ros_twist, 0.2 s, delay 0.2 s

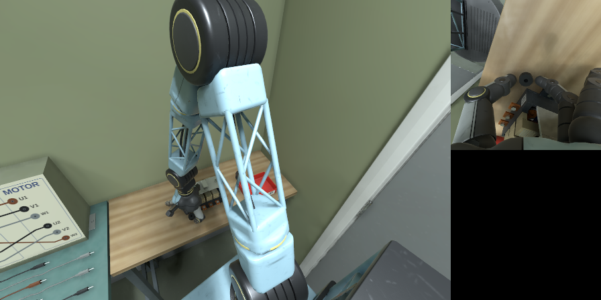R 457 8 873, 0 0 -100, 97 25 0, 37, tips 0 -31 176, 30 122 159, 0 29 178, -30 125 156. Camera 8 154 1648, 61 -44 -66, -59 -81 0

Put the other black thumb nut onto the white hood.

twist: {linear: {x: 0.000, y: 0.000, z: 0.000}, angular: {x: 0.00, y: 0.00, z: 0.00}}
gripper: {position: 0.027}
thumb: {thumb_x: 0.000, thumb_y: 0.008, thumb_z: 0.000}
index: {index_x: 0.000, index_y: 0.000, index_z: 0.000}
middle: {middle_x: 0.000, middle_y: -0.009, middle_z: 0.000}
ring: {ring_x: 0.000, ring_y: 0.000, ring_z: 0.000}
